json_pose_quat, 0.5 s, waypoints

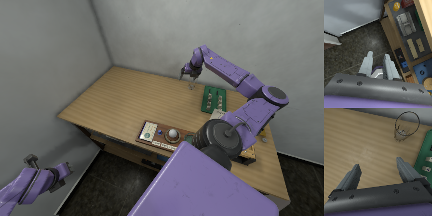R 376 -664 187, 34 -20 -92, -69 -72 -10, 90. L 484 119 92, 40 -9 -91, -23 -97 0, 28. Base. Head -51 50. Camera 98 -60 654, 40 -49 -77, -78 -63 0
{"right": {"position": [0.376, -0.664, 0.187], "rotation": [0.029, 0.904, -0.376, 0.201], "gripper": 0.090}, "left": {"position": [0.484, 0.119, 0.092], "rotation": [0.023, 0.971, -0.115, 0.207], "gripper": 0.028}, "base": [0.000, 0.000, 0.000], "head": [-0.888, 0.881]}

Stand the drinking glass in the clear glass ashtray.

{"right": {"position": [0.381, -0.796, 0.155], "rotation": [0.121, 0.814, -0.540, 0.179]}, "left": {"position": [0.484, 0.119, 0.091]}, "base": [0.000, 0.000, -0.001]}
